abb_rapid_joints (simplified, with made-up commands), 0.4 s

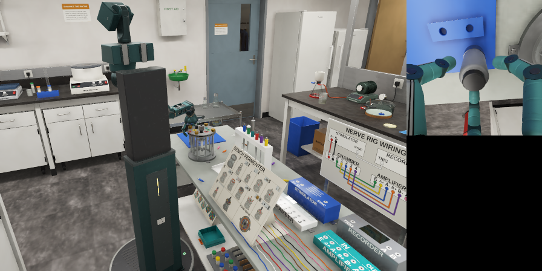R joints 72 41 48 17 -52 154, 285 -539 88, 0 0 -100, -62 78 0, 62, tips 0 -39 152, 34 20 152, -34 20 152. Torso joints 761. Base. Camera -1304 566 875, 73 -56 -38, -61 -79 -2
MoveAbsJ [71.7,40.5,48.4,16.6,-51.7,153.8], v10, fine, tool0;
g_MoveTo 62.2;
Set_thumb [0.0,-39.2,152.2];
Set_index [34.3,19.8,152.2];
Set_middle [-34.2,19.7,152.1];
Set_torso [761.1];
Set_base [0.0,0.0,0.0];

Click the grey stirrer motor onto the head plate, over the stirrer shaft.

MoveAbsJ [71.7,40.5,48.3,16.6,-51.7,153.8], v10, fine, tool0;
g_MoveTo 53.8;
Set_thumb [0.0,-35.2,152.2];
Set_index [30.2,17.8,152.2];
Set_middle [-30.2,17.7,152.2];
